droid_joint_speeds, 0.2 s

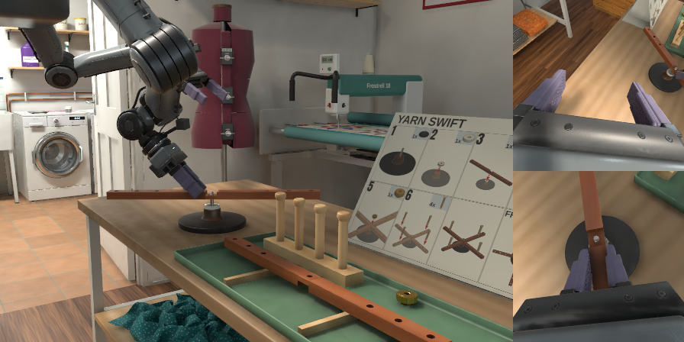R joints 25 41 -79 111 -58 -98 -7, 324 -233 84, 53 -43 -73, -63 -78 0, 25. L joints 25 34 -27 103 -58 -16 -140, 538 83 286, 40 -72 -56, -90 -43 -9, 94. Torso joints 596. Base. Camera -206 -1304 331, 54 83 -17, 84 -54 0

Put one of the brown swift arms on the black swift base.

[0.11, -0.05, -0.17, -0.11, -0.03, 0.06, 0.15, 1.00, 0.00, 0.00, 0.00, 0.00, 0.00, 0.00, 0.00, 0.00, 0.000, 0.000, 0.000, 0.00]
